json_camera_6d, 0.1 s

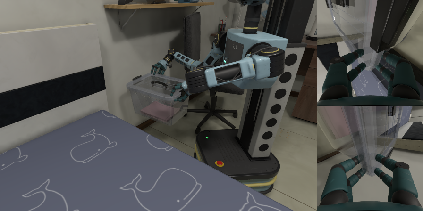R -32 -238 1535, -63 76 -17, -45 -54 -71, 23, tips 18 -20 130, 19 19 130, -19 17 130, -19 -18 131. L 97 -58 1200, -73 45 52, 60 79 15, 26, tips 18 22 130, 19 -21 131, -19 -17 130, -19 19 131. Camera 833, 0 -88 -47
{"right": {"position": [-0.032, -0.238, 1.535], "rotation": [0.629, 0.374, -0.682, -0.454, -0.535, -0.712], "gripper": 0.023, "thumb": [0.018, -0.020, 0.130], "index": [0.019, 0.019, 0.130], "middle": [-0.019, 0.017, 0.130], "ring": [-0.019, -0.018, 0.131]}, "left": {"position": [0.097, -0.058, 1.200], "rotation": [0.340, -0.420, 0.841, 0.598, 0.787, 0.151], "gripper": 0.026, "thumb": [0.018, 0.022, 0.130], "index": [0.019, -0.021, 0.131], "middle": [-0.019, -0.017, 0.130], "ring": [-0.019, 0.019, 0.131]}}

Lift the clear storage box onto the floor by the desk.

{"right": {"position": [-0.021, -0.190, 1.581], "rotation": [0.628, 0.386, -0.676, -0.456, -0.522, -0.721], "gripper": 0.008, "thumb": [0.019, 0.002, 0.121], "index": [0.019, -0.012, 0.115], "middle": [-0.019, -0.010, 0.117], "ring": [-0.019, 0.018, 0.106]}, "left": {"position": [0.111, -0.012, 1.247], "rotation": [0.333, -0.404, 0.852, 0.599, 0.788, 0.140], "gripper": 0.011, "thumb": [0.018, 0.002, 0.122], "index": [0.019, 0.017, 0.109], "middle": [-0.020, 0.006, 0.120], "ring": [-0.019, -0.018, 0.108]}}
